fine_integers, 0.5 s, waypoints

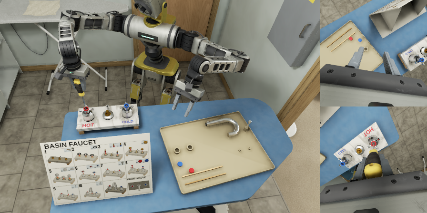R 540 -151 285, 1 0 -100, 17 -99 0, 31. L 497 319 297, 46 -11 -88, -24 -97 0, 50. Base. Camera 1108 427 1040, -61 -20 -76, -36 93 5
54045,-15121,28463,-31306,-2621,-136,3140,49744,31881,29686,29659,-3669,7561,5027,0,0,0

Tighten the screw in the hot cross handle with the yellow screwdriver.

54212,-14929,28058,-28470,13211,-119,2155,49814,31867,29655,29653,-3664,7553,5027,1,-5,-4
